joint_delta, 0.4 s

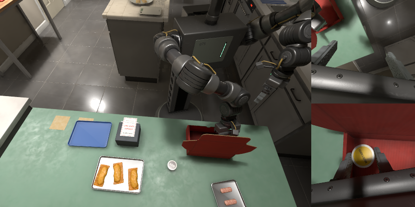R joints 108 1 -119 99 -63 -13 8, 582 -43 86, 46 -1 -89, -2 -100 0, 48. L joints 146 14 -127 112 -50 43 -139, 453 130 298, 0 0 -100, -57 82 0, 110. Torso joints 728. Base. Camera 807 -470 866, -57 13 -81, 21 98 2

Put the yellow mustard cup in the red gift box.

R461496483491514464496499 B500500500
